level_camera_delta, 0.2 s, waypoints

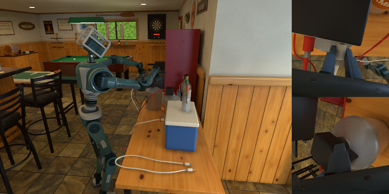R 102 505 1746, 7 77 64, 39 57 -73, 0. L 1 536 1777, 33 94 -10, -29 -1 -96, 18. Base. Camera 1605, 0 36 93, 100 1 0

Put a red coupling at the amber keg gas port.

R486500504500498501501 L514502496499500497483 B500500500
